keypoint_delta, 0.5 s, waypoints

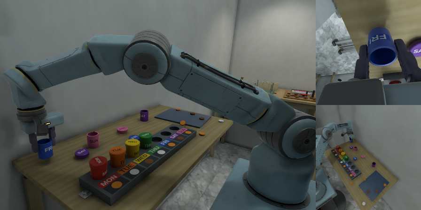R -337 283 504, -1 100 0, 56 0 83, 38. Base. Camera 343, 1 28 96, 100 -3 0

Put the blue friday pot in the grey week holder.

R673459565504500504499500496 B500500500
